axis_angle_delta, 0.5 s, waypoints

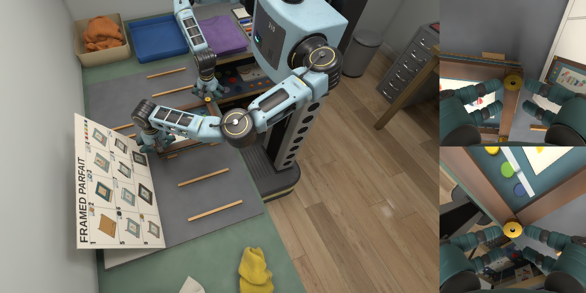R 297 -106 832, -5 -7 -100, 82 -58 0, 29, tips 19 -23 109, 19 23 109, -19 22 109, -19 -22 109. L 566 74 832, 1 -9 -100, 99 13 0, 30, tips 19 23 109, 19 -23 109, -19 -22 109, -19 22 109. Base. Camera 510 643 1636, -18 -51 -84, -94 34 -1

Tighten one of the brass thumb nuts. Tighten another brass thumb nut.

right position: 2.4 0.0 0.0; rotation: 0.00 0.00 1.00 73.1; gripper: 2.9; thumb: 0.0 0.0 0.0; index: 0.0 0.0 0.0; middle: 0.0 0.0 0.0; ring: 0.0 0.0 -0.1
left position: 1.7 1.7 0.0; rotation: 0.00 0.00 1.00 75.6; thumb: 0.0 0.0 0.0; index: 0.0 0.0 0.0; middle: 0.0 0.0 0.0; ring: 0.0 0.0 0.0
base: 0.0 0.0 0.0
